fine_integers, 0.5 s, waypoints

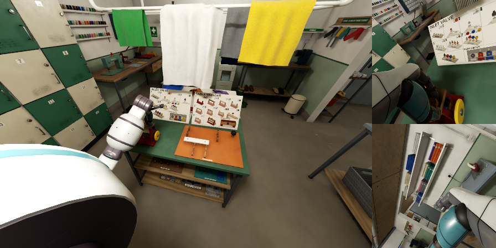R 397 -562 410, 91 39 15, 39 -92 3, 119, tips 21 -14 152, 30 130 154, 6 130 155. L 528 682 192, 0 0 -100, -42 -91 0, 22, tips 21 -37 154, 30 -79 155, 6 -79 155. Base. Head 37 39. Camera 134 51 750, 62 47 -63, 61 -79 0
39738,-56237,41042,-18415,-4083,-21534,11900,2134,-1356,15192,2994,12956,15361,577,13025,15452,52754,68239,19172,30628,-6828,41,2150,2134,-3681,15365,3007,-7876,15451,586,-7867,15496,0,0,0,6534,6787

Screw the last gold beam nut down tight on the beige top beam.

39636,-56186,41091,-18412,-4097,-21536,11900,2125,-1353,15192,2996,12954,15362,572,13023,15453,52406,68241,19155,24585,-19580,-76,267,2268,-5522,14777,2941,-6723,15088,599,-7109,15224,-3,-6,0,6512,6789
